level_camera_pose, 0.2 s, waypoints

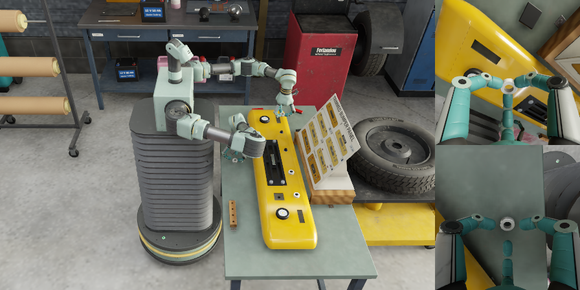R 118 1363 1491, 0 100 0, -72 0 70, 44, tips 0 -30 132, 26 15 132, -25 15 132. L 380 1239 1712, -1 100 0, 93 1 -37, 22, tips 0 21 132, 15 -9 132, -17 -9 132. Base. Camera 1382, 1 65 76, 100 -2 0
R530841623500600500428500570044t500500500i500500500m500500500 L595810678499600500593501463022t500500500i500500500m500500500 B500500500

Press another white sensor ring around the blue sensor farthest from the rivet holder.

R530841623500600500428500570043m501500499 L595816664499600500593501463007t500484489i480514482m523512481
